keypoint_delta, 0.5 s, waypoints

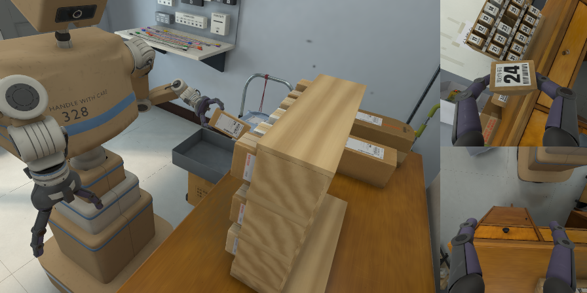R -291 509 371, 0 100 0, 50 0 87, 126, tips 0 -74 146, 0 74 147. L 28 502 901, 53 -4 -85, -38 88 -29, 65, tips 0 40 146, 0 -41 146. Base. Camera 915, 5 58 81, 100 -8 0

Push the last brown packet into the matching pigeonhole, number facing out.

R500500500500500499500500499t500500500i500500500 L521452321477487493431499463t500466490i500549482 B500500500
